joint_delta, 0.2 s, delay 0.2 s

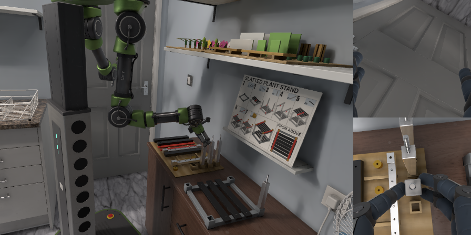R joints 38 -12 112 48 -86 62, 453 -378 968, 50 -18 -85, -33 -94 0, 15, tips 0 -15 145, 12 17 146, -12 17 146. L joints 41 37 76 -30 -114 -46, 531 686 1110, 33 34 -88, -94 6 -33, 126, tips 0 75 145, 12 -74 147, -12 -74 147. Torso joints 771. Base. Camera -440 -1066 1471, 66 68 -32, 73 -67 8

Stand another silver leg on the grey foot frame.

R553550508512423508486t500513495i500489496m500488496 L499500500500500500500 B500500500
